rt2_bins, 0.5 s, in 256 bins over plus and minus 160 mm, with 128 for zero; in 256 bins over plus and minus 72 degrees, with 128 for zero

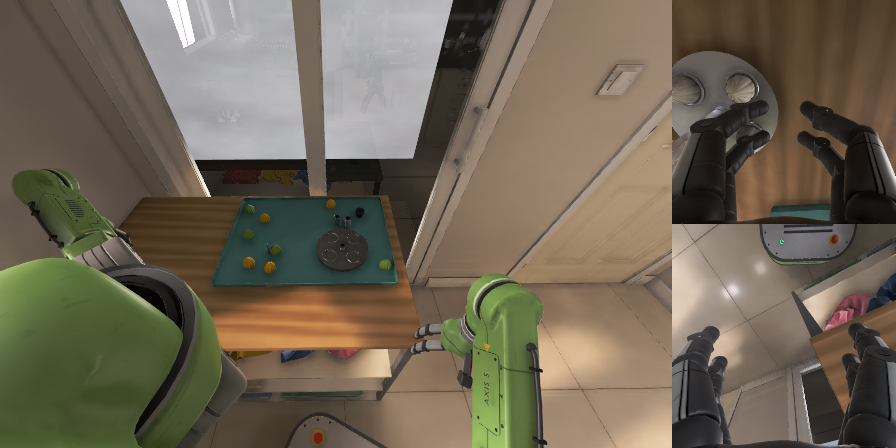R 369 -119 60, 0 0 -100, 0 100 0, 126, tips 18 -74 147, 18 74 147, -18 74 147, -18 -74 147. L 223 791 88, -3 7 -100, 93 36 0, 31, tips 18 23 146, 18 -24 146, -18 -23 147, -18 23 146. Base. Head 25 46. Camera 105 38 667, 63 29 -72, 42 -91 0

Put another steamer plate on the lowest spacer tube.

0 128 128 128 128 128 128 0 128 128 128 128 128 128 128 128 128 128 128 128 184 50 127 144 134 105 190 128 129 128 128 128 128 128 128 128 128 128 128 128 128 128 128 128
